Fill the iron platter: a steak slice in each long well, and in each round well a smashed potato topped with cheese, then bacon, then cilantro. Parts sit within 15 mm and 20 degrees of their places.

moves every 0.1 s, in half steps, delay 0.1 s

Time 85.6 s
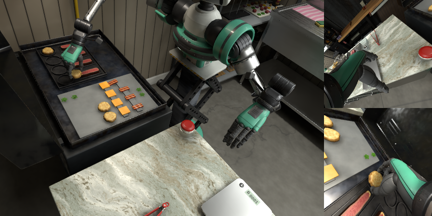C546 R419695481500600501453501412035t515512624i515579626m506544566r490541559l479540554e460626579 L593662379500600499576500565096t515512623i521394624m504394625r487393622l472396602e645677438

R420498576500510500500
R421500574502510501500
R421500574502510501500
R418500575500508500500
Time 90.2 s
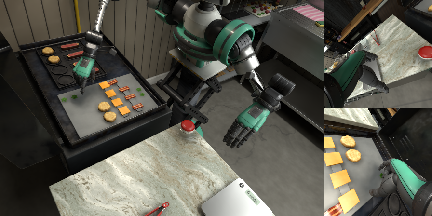C546 R445697453499600501469500405048t515504624i515590625m506543574r490540566l479539560e459623556 L593662379500600499576500565096t515512623i521394624m504394625r487393622l472396602e645677437

R580498424500492500500e512496426
R576500428500494500500e516496428
R564510440
R544508456
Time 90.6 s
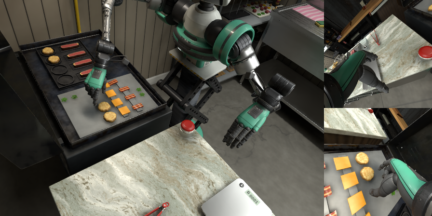C546 R460697438499600501473500404048t515504624i515590625m506543574r490540566l479539560e462622542 L593662379500600499576500565096t515512623i521394624m504394625r487393622l472396602e645677437

R522506478
hold
R499500502
hold
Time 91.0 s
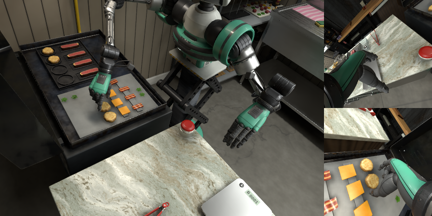C546 R463698436499600500473500404048t515504624i515590625m506543574r490540566l479539560e463623539 L593662379500600499576500565096t515512623i521394624m504394625r487393622l472396602e645677437

hold
hold
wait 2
R499510502
R499520502
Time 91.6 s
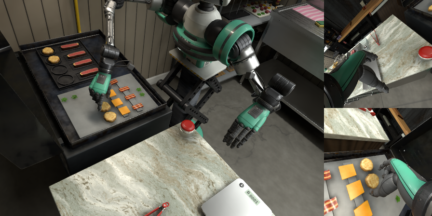C546 R463699436499600500473500404048t515504624i515590625m506543574r490540566l479539560e463623539 L593662379500600499576500565096t515512623i521394624m504394625r487393622l472396602e645677437

R502526501
R502524501t500504500i500498500
R500518500t500506500i500495500
R500512500
